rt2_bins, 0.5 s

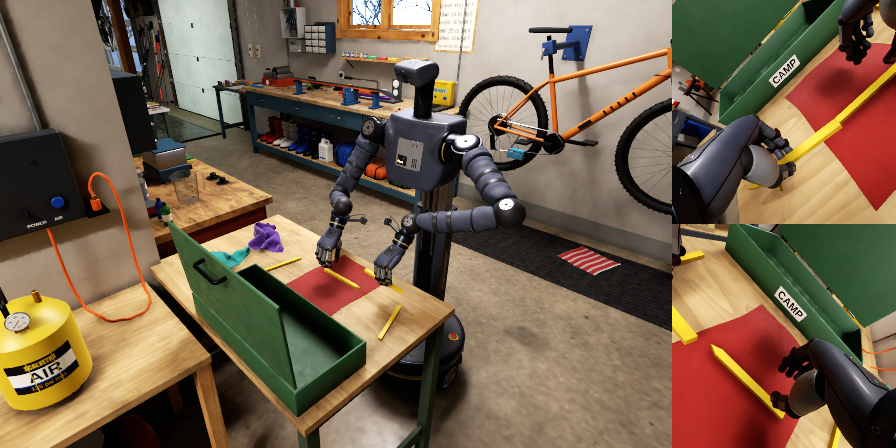R 510 -34 71, 0 0 -100, 97 25 0, 30, tips 15 24 124, 21 69 125, 4 69 125, -13 70 122, -28 72 109. L 465 186 83, 0 0 -100, -99 14 0, 9, tips 15 -33 124, 22 -57 126, 4 -57 125, -12 -55 122, -28 -53 109. Base. Camera 1371 953 926, -59 -66 -46, -74 68 -2

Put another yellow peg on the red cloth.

0 150 69 140 128 128 190 163 128 126 128 128 129 128 128 129 128 128 130 128 128 130 128 127 89 125 128 128 133 255 128 128 128 128 128 128 128 128 128 128 128 128 128 128 128 128 128 128
